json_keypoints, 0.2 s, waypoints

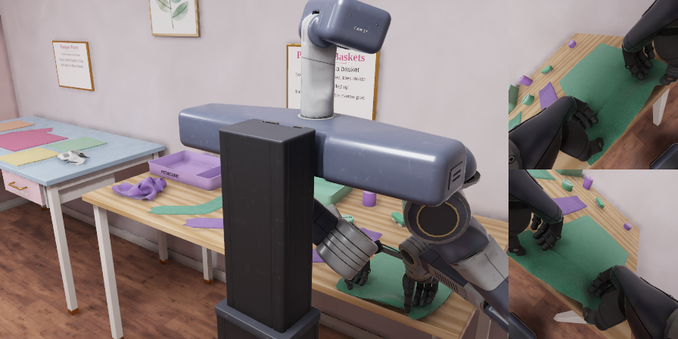R 362 -85 23, -9 4 -100, 98 16 -8, 26, tips 15 26 125, 21 67 126, 4 67 125, -13 67 121, -27 70 109. L 362 74 22, -9 -3 -100, -98 18 8, 26, tips 15 -26 124, 21 -67 125, 4 -67 125, -13 -68 121, -28 -70 109. Base. Camera -668 -458 751, 71 62 -32, 65 -76 -2
{"right": {"points": [372.6, -89.3, 142.9, 339.0, -88.9, 25.4, 384.6, -81.3, 21.5], "thumb": [15.0, 26.0, 124.5], "index": [21.3, 67.4, 125.5], "middle": [4.0, 67.3, 125.2], "ring": [-12.6, 67.5, 121.2], "little": [-27.4, 70.0, 108.9]}, "left": {"points": [373.0, 77.6, 141.3, 339.6, 78.0, 23.8, 384.7, 70.0, 19.9], "thumb": [15.2, -26.5, 124.1], "index": [21.3, -67.5, 124.6], "middle": [3.7, -67.4, 125.1], "ring": [-12.5, -67.9, 121.0], "little": [-27.7, -69.9, 109.0]}, "base": [0.0, 0.0, 0.000]}

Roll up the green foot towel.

{"right": {"points": [373.0, -89.5, 142.3, 339.2, -89.0, 24.9, 384.8, -81.5, 21.0], "thumb": [15.0, 26.1, 124.5], "index": [21.9, 66.6, 125.5], "middle": [3.8, 67.5, 124.8], "little": [-28.0, 69.3, 109.3]}, "left": {"points": [373.1, 77.7, 140.2, 341.1, 77.8, 22.6, 382.3, 70.4, 18.9], "thumb": [15.2, -31.5, 123.1], "index": [21.3, -66.4, 124.5], "middle": [3.7, -65.9, 125.1], "ring": [-12.5, -62.9, 122.0], "little": [-27.7, -64.9, 109.0]}, "base": [0.0, -0.1, 0.000]}
